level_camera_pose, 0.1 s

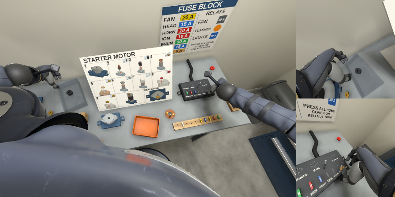R 351 647 390, -14 97 20, 72 -4 70, 16, tips 17 25 106, 17 69 108, 6 43 74, -10 40 66, -22 39 60. L -440 548 369, 0 100 0, 32 0 -95, 44, tips 15 -17 124, 23 -77 125, 6 -76 125, -10 -40 66, -21 -39 60. Base. Head 23 63. Camera 708, 0 89 45, 100 0 0
R588662347486597520572496570016t500500500i500500500m500500500r500500500l500500500 L390637342500600500532500405044t500500500i500500500m500500500r500500500l500500500 B500500500 E500500

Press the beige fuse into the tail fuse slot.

R587662347487596524582497557017t500499500l501500500 Lm500501500l501500500
